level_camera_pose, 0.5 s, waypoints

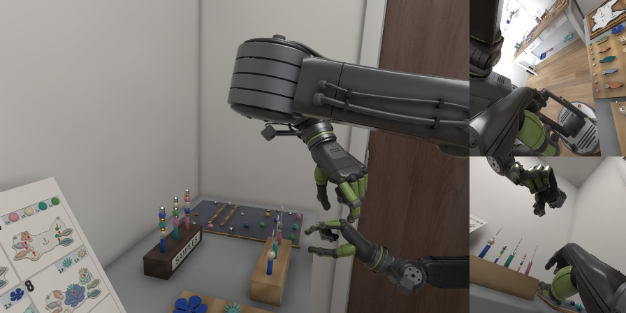R 200 345 648, -94 26 20, -21 -95 23, 15, tips 15 26 125, 15 68 125, 7 43 74, -10 40 66, -22 39 60. L 209 221 525, 19 98 1, -30 5 95, 38, tips 15 -10 117, 15 -83 116, 6 -43 74, -10 -40 66, -22 -39 59. Base. Camera 404, 1 21 98, 100 -3 0
R550586412406526520479405523015t500500500i500500500m500500500r500500500l500500500 L552555381519598501470505595038t500500500i500500500m500500500r500500500l500500500 B500500500

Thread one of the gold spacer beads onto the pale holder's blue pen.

Ri500501501 L549555395515599507438504578018t502486489i501511491m500500499
